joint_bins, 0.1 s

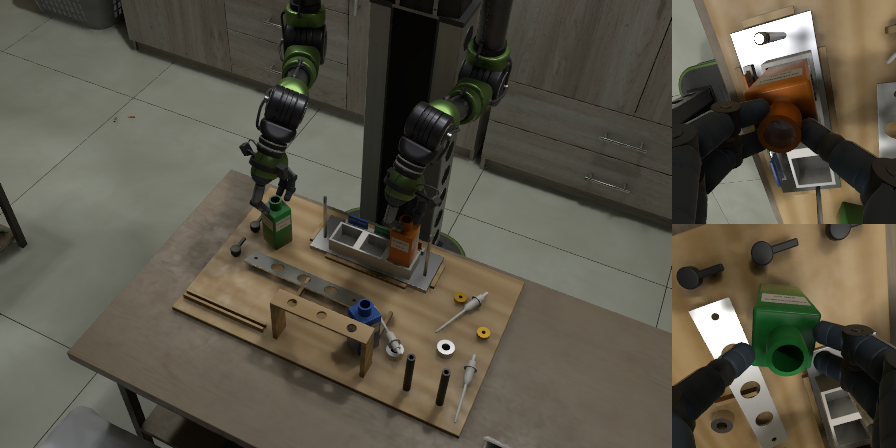R joints -23 0 108 -19 -78 -147, 477 -84 143, -8 2 -100, -98 19 8, 40, tips 0 -29 145, 12 28 147, -12 28 147. L joints -1 -10 124 9 -81 163, 423 204 173, -11 5 -99, 94 -32 -12, 17, tips 0 17 144, 12 -18 146, -12 -16 146. Torso joints 736. Base. Camera 1435 557 1298, -61 -31 -73, -46 89 1

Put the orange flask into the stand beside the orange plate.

128 128 128 128 128 128 80 128 128 128 128 128 128 128 128 128 129 127 126 128 130 127 5 128 128 128 128 128 128 128 128 128 128 128 128 128
